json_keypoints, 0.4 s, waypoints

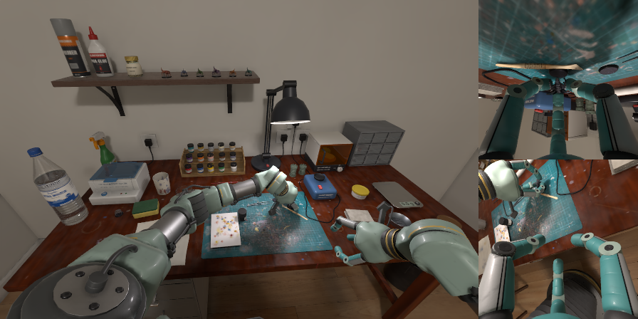R 554 72 885, 32 58 -75, -8 -77 -63, 46, tips 0 -31 147, 27 15 147, -26 15 146. L 706 294 784, 62 -9 -78, -32 87 -36, 16, tips 0 19 146, 16 -9 146, -9 -5 146. Camera 95 60 1372, 64 56 -53, 65 -76 0
{"right": {"points": [515.1, 2.6, 974.5, 556.5, 97.5, 905.5, 551.1, 46.7, 863.8], "thumb": [0.0, -31.0, 146.6], "index": [27.2, 15.3, 146.6], "middle": [-26.4, 15.3, 146.3]}, "left": {"points": [631.4, 304.9, 877.3, 700.0, 309.4, 777.3, 711.7, 277.8, 790.4], "thumb": [0.0, 19.4, 146.0], "index": [16.0, -9.3, 146.5], "middle": [-8.9, -5.2, 146.0]}}

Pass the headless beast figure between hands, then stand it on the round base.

{"right": {"points": [514.3, 2.7, 974.3, 555.7, 97.7, 905.4, 550.3, 46.9, 863.7], "thumb": [0.0, -31.3, 146.6], "index": [27.8, 16.1, 146.6], "middle": [-26.1, 14.9, 146.3]}, "left": {"points": [631.6, 305.5, 871.5, 702.3, 303.2, 773.9, 709.2, 284.5, 781.8], "thumb": [0.0, 17.3, 145.2], "index": [11.9, -6.5, 144.2], "middle": [-6.5, -4.7, 145.6]}}
